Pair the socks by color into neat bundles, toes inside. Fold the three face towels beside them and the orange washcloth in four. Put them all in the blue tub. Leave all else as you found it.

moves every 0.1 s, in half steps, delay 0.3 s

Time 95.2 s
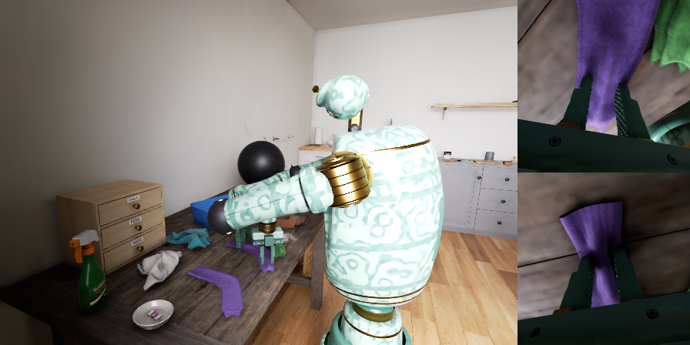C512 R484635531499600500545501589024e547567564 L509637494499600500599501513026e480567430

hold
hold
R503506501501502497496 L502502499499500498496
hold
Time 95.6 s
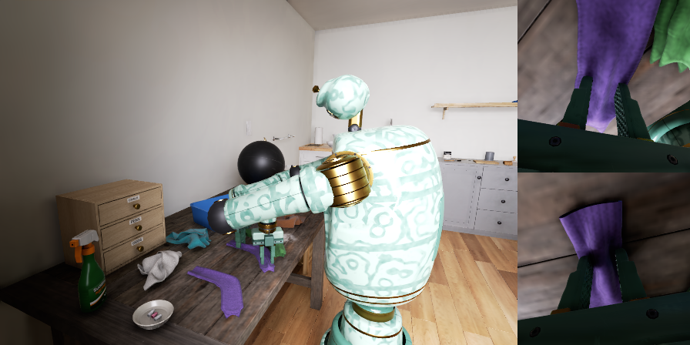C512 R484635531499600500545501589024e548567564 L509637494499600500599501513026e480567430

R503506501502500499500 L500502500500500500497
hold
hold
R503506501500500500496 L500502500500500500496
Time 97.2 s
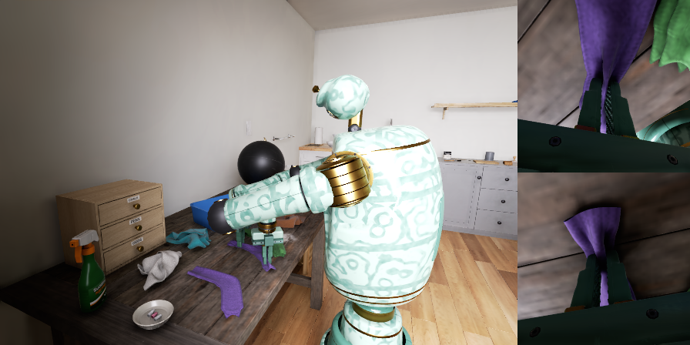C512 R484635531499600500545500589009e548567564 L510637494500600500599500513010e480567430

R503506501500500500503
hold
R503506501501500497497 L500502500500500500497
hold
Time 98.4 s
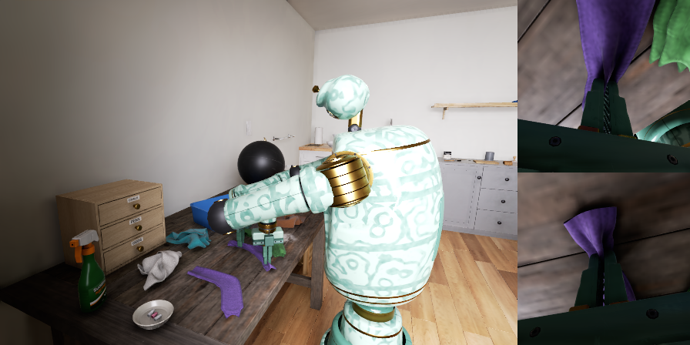C512 R484635531499600500545500589004e548567564 L510637494499600500599501513003e480567430

R500486500 L499482498
R499466498 L498462496
R498452496 L497452495
R500450496 L499452494
R498450496 L499452494
R498456496 L498456496
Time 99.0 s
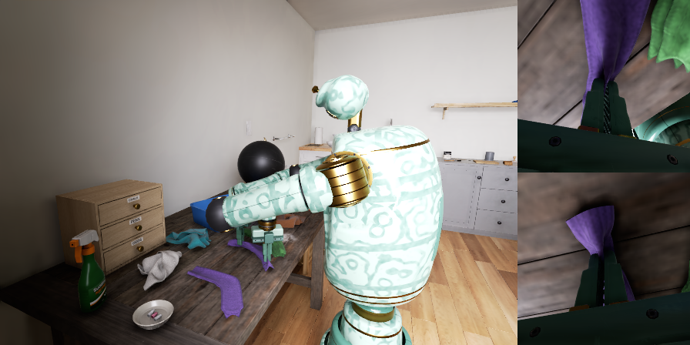C512 R484630531499600500545500589004e547564565 L509631494499600500599501513003e478562430

R499472498 L499474498
hold
R500500500
hold
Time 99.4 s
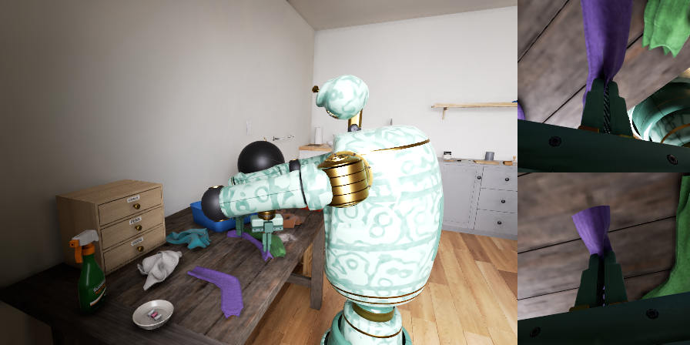C512 R484620530499600500545500589004e546559566 L509622493499600501599501513003e476556430

L502498499
B500501500
B502508500
B507521500
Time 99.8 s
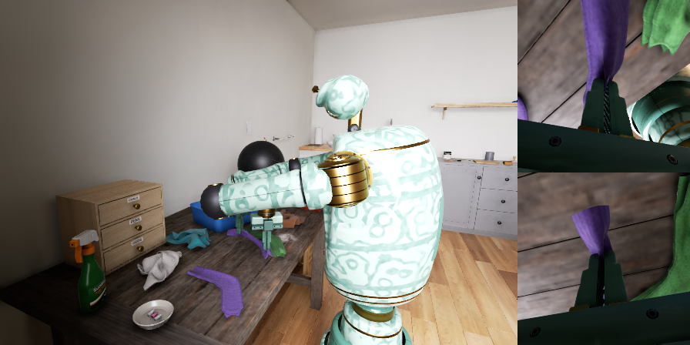C512 R483620530500600500545500589004e546559566 L509621493500600500599500513003e476556430

B512535500
B514544500
B515547500
B514542500
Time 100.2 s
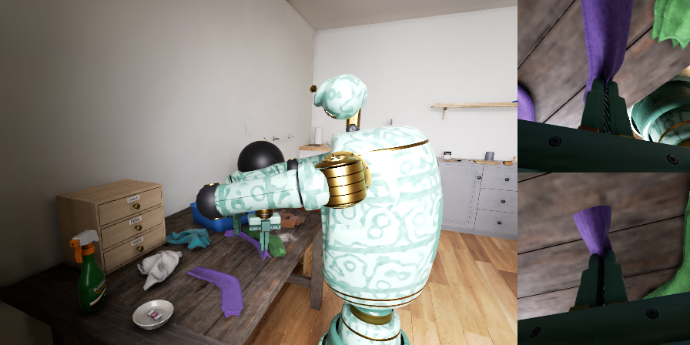C512 R477620524499600500545500589004e540559560 L503621486499600500599501513003e470556423

B510532500
B505517500
hold
hold
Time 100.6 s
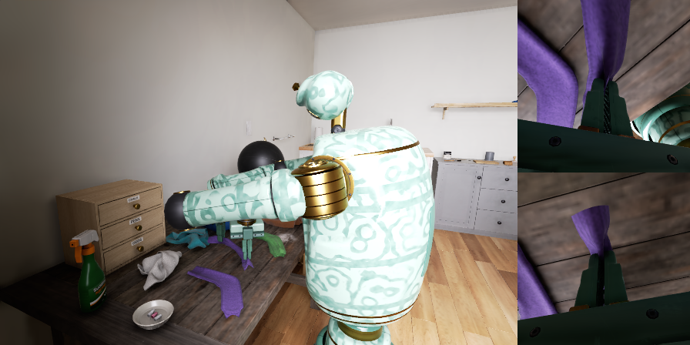C512 R464620510500600500545500589004e527559546 L489622472500600501599500513003e457556410

hold
hold
hold
hold
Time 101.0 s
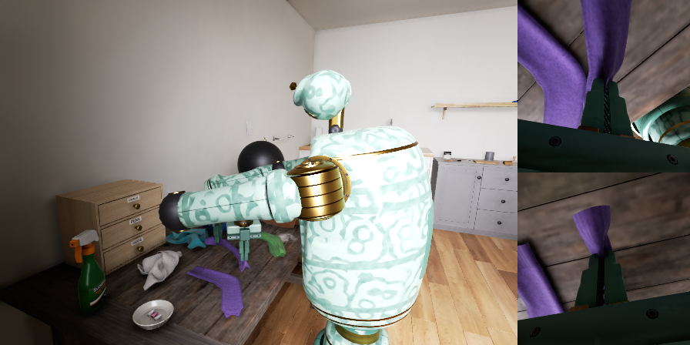C512 R464620509500600500545500589004e526559545 L489621472499600500599501513003e456556409

hold
hold
R495498462 L495500462
R490498427 L490500427
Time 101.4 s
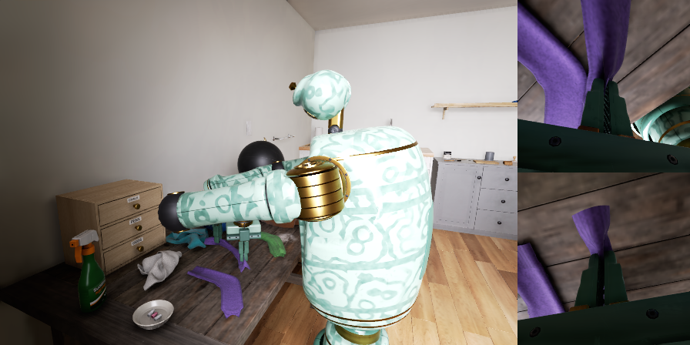C512 R464620509500600500545500589004e526559545 L489621472499600500599500513003e456556409

R488498415 L488500415
R490500423 L490500423
R493500435 L491500434
R492500442 L490500441
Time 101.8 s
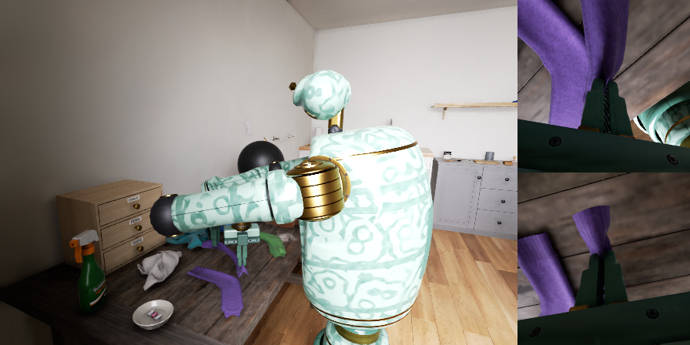C512 R462620497500600500545500589004e520559538 L487621459500600501599500513003e453555397

R490500447 L491502444
R491500453 L491502453
R492500464 L492502464
R492502473500502500500 L492502473
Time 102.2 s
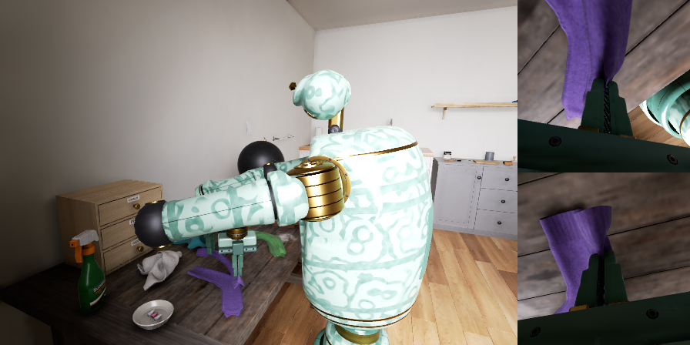C512 R460620484500600500545500589004e515559529 L485622446500600501599500513003e452554383

R493508481 L492508479
R493514486 L493516486
R495524489 L493524490
R497528493 L497528495
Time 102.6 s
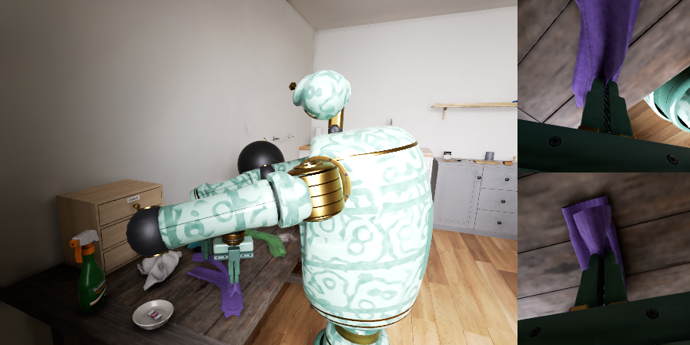C512 R458621477501600500546500589004e512559523 L483623440500600500599500513003e453554376

R498518496 L498518496
hold
L502500499
hold
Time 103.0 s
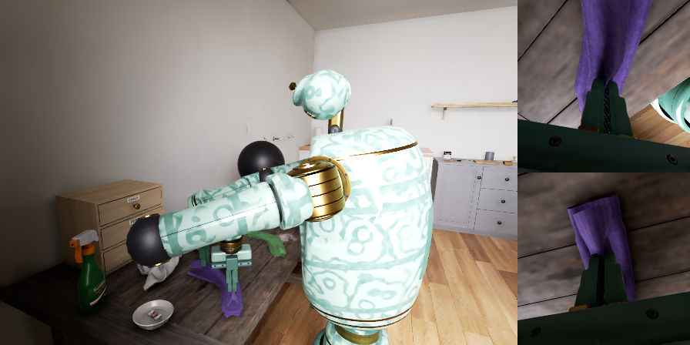C512 R456626476501600500546500589004e512562520 L482628438500600500599500513003e454558374

hold
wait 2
R502514499 L500514500
R502528499 L500528500
R500532500 L501530502
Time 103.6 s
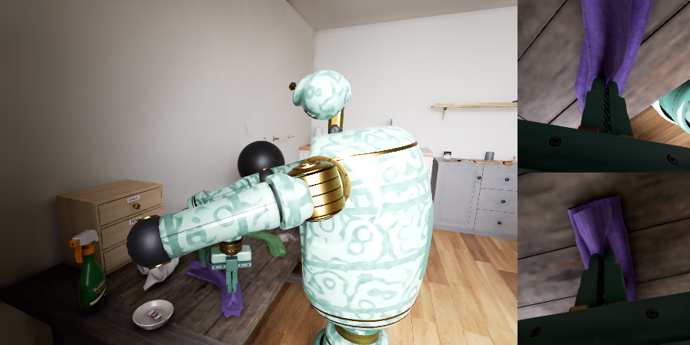C512 R456626475500600500546500589004e512562520 L482628438500600500599500513003e454558373

R500526500 L503526501
R502520499 L502520499
R502512499501500502510 L500514500500498500510
R500506500500500500506 L500506500500498500506
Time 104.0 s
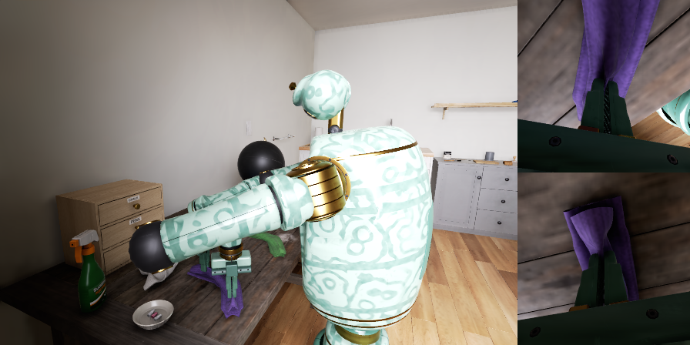C512 R456632475501600500546500589004e513566519 L482633438500600500599500513003e455562374

hold
hold
hold
hold
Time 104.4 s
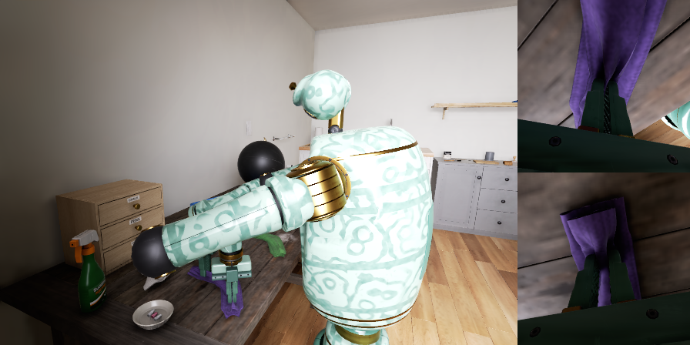C512 R456634475501600500546500589009e513567518 L482636438500600500599500514003e456563374

R502500499501500502509 L500500500500500500510
hold
hold
hold
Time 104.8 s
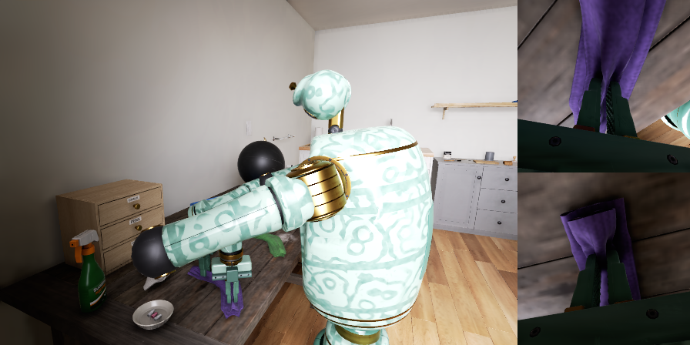C512 R457634475500600500546500589015e513567518 L482636438500600500599500514014e455563374

R500502500500500500509 L500500500500500500510
hold
R500500500500500500510 L500500500500500500509
hold
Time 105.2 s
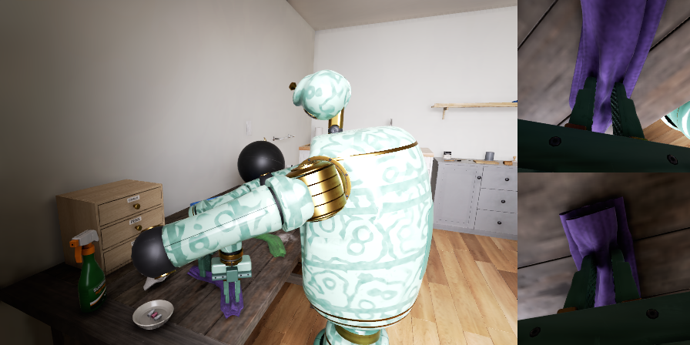C512 R457634475500600500546500589027e513567518 L482636438500600500599500514028e455563374

R500500500500500500509 L500500500500500500509
hold
hold
hold
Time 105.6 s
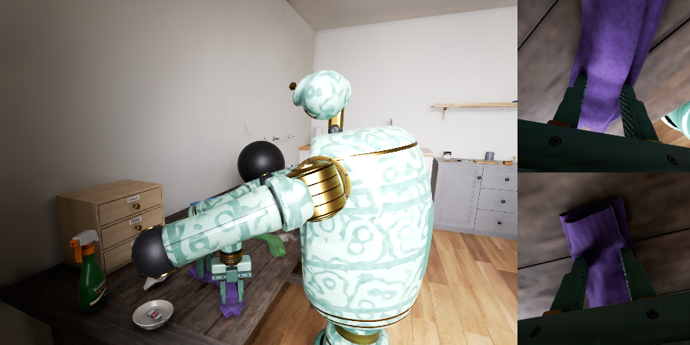C512 R456634475500600500546500589046e513567518 L482636438500600500599500514046e455563374

hold
R502484499 L502482499
R502466499 L502464499
R500458500 L500458500
R501460502499500498510 L502462499500502500508
R495462504 L501468493e498486492
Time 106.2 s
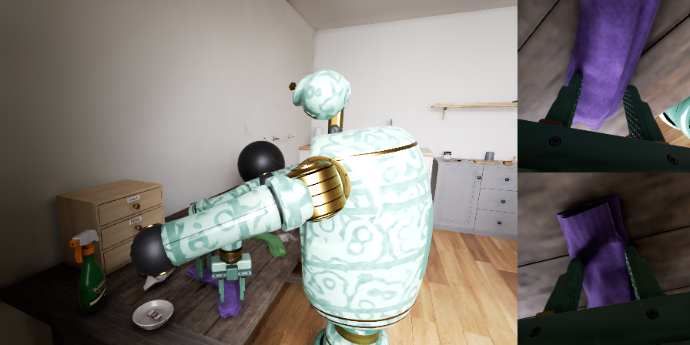C512 R457631475500600500546500589046e513565520 L482632438500600500599500514046e455560374

R491462509500500500510 L502470486500500500508
R486462513 L504470476
R481462520500500500510 L505472469498500501508
R476464525 L506476462
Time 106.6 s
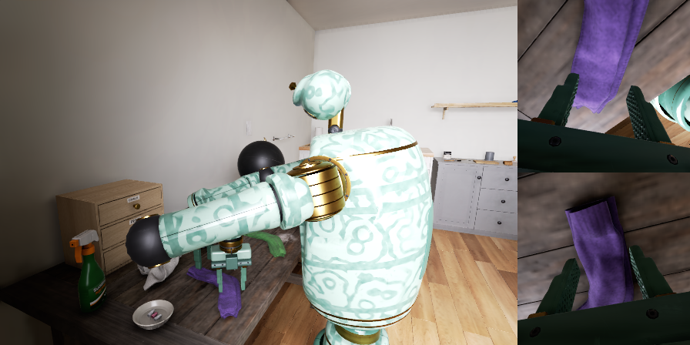C512 R456623476500600500546500589066e511560521 L482625437500600500599500513062e454556372

R474466525 L507480459
R483478515 L505488473
R494492505
hold
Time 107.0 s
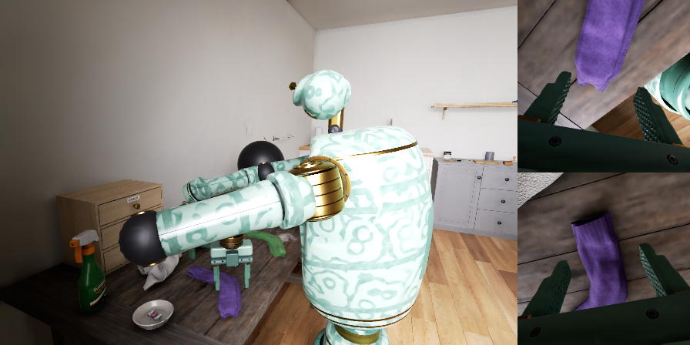C512 R451615481500600500546500589076e510556522 L483619429500600500599500514070e455552364

L500500500500500500500
hold
R505498502
R526492518500508500500 L499500498503500501500
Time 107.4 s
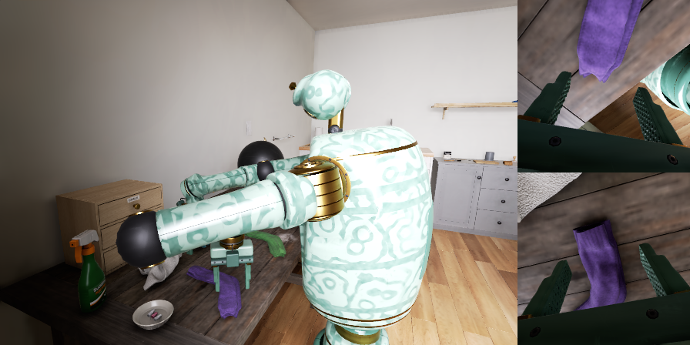C512 R450614482500600500546500589076e510555522 L483619428500600500599500514070e455552363

R550486536500516500500 L496502497505500502500
R560484542500520500500 L497502499507500501500
R561486540500520500497 L496504497507500501500
R562490537499520498500 L496506497507500501500
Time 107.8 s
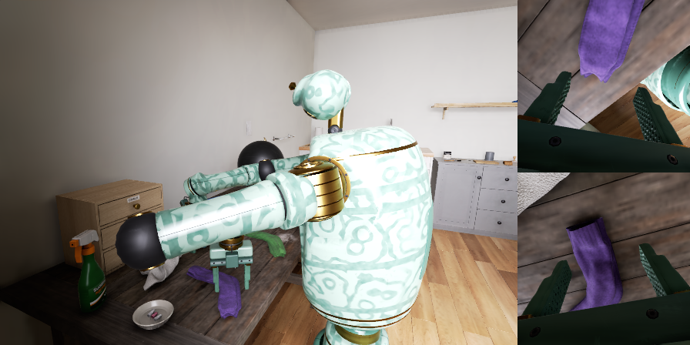C512 R455612486500600500551500586076e513554529 L483619427499600502599500514070e456552361

R564492536501520497500 L496506497507500501497
R564492536501520497500 L497506499507500501500
R562492533499520498500 L499508498
R564494532499520498500e545496547 L499510498505500502500
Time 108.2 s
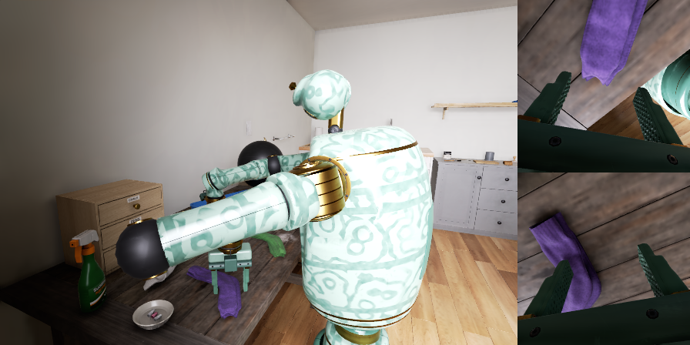C512 R468610494499600500563500577073e522551543 L482620427499600507599500514067e458554356

R563496530499520498500 L497510499507500501500
R564498527500520500497 L498510496507500501500
R563498525500520500500 L499510498507500501500
R563498525501520497500 L500510500507502501500
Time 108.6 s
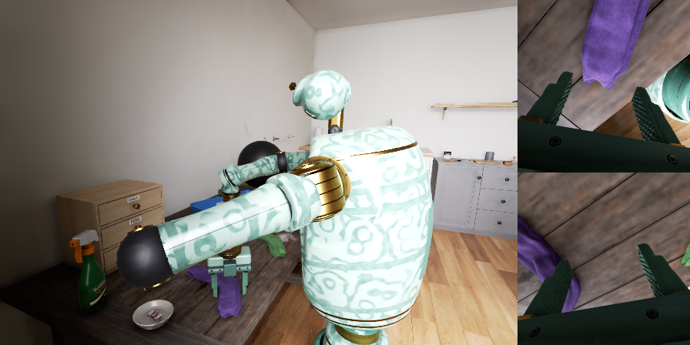C512 R482609501500600500574500567073e532550554 L482623427498599512599500513067e459555353

R563500525501520497500 L500510500507500501500
R568504523499524498500 L499512498507500501500
R575508522500526500500 L499514498
R578514520500528500500 L500518500504500500500
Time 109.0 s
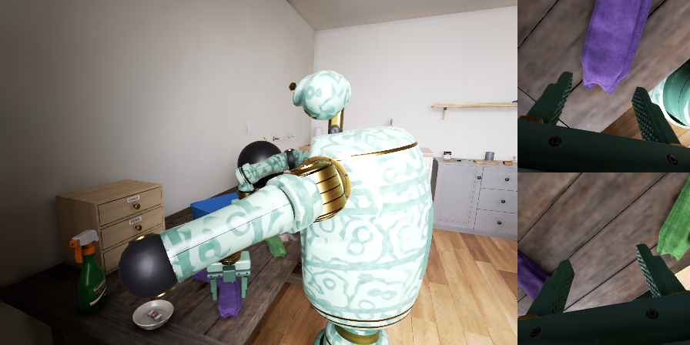C512 R495609507500600500583500555070e542548561 L481625426498599517599500513067e462557350

R580520520499530498500 L501520502507500501500
R578524516499528498500 L502520499507500501500
R570522511502528499500 L502520499505500502500
R551516509502528499500 L500520500505500502500
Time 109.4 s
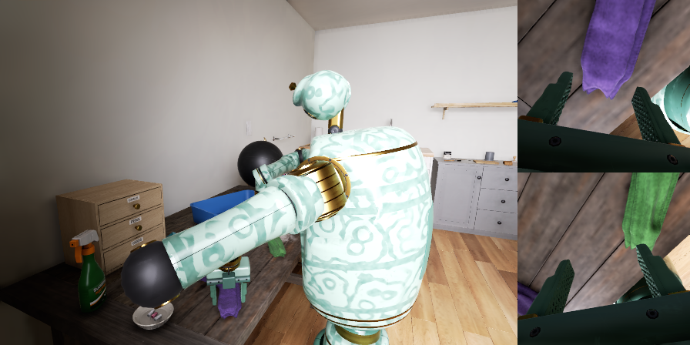C512 R512612511500600500593501536070e556548568 L481629426497598521599500513067e464559347

R534510506500526500500 L500518500507500501500
R517506503499516498500 L500516500
L500514500
L500512500
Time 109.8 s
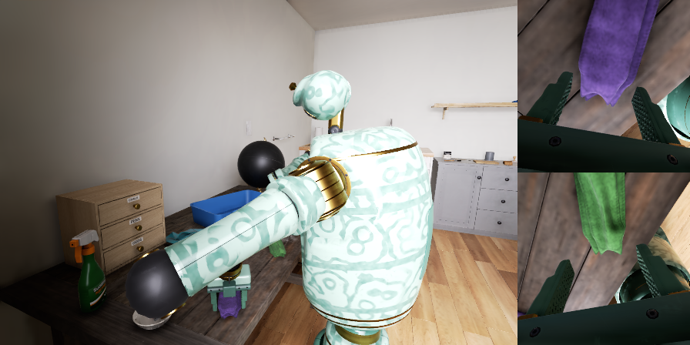C512 R524616513499600500599501516070e567549570 L481633426497597525599500512067e466562345

L503510501
L503506501
L500502500
hold
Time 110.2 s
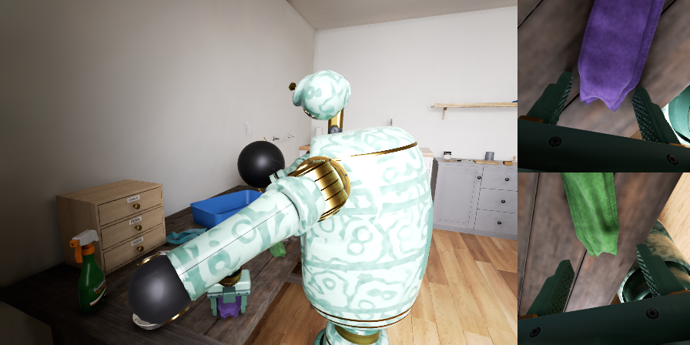C512 R524616514500600500599500514070e567550570 L481636426497597526599500512067e466563345

hold
L500502500499498498496
hold
L502502499500500500496
hold
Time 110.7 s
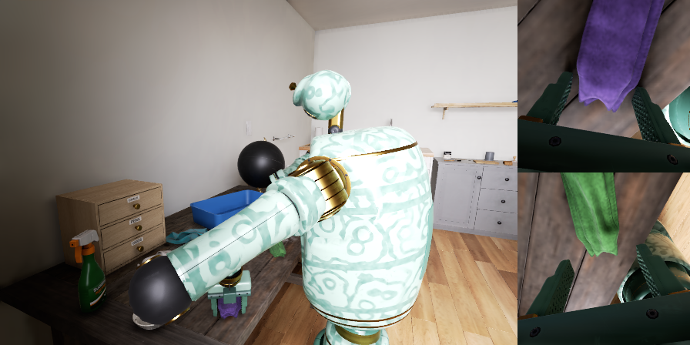C512 R524616514500600500599500514070e567549570 L481636426496597526599501513063e466563345

hold
hold
hold
L502502499499500498496
hold
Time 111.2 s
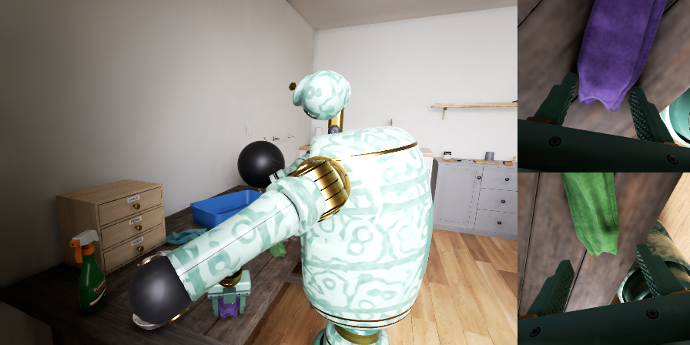C512 R524616514500600500599500514070e567550570 L481636426496597526599501513059e466563345

L502502499500500500496
hold
hold
hold
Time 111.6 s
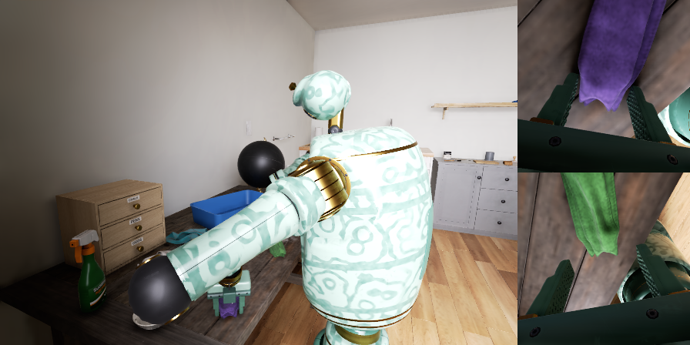C512 R524616514500600500599500514070e567550570 L481636426496597525599501513051e466563345

hold
L502502499499500498496
hold
L502502499502500499496
hold
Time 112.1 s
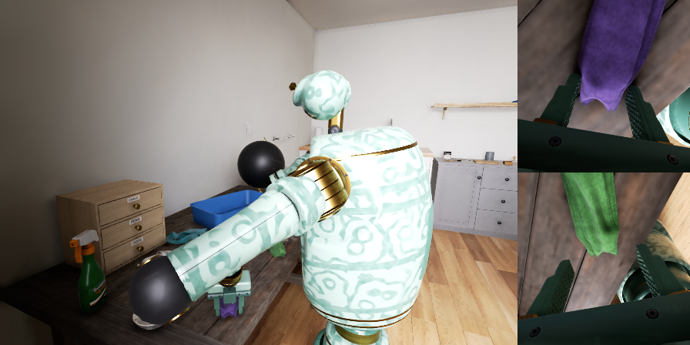C512 R524616514500600500599500514070e567549570 L481636426496597525599501513047e466563345

L503502501499500498500
hold
L503502501499500498496
hold
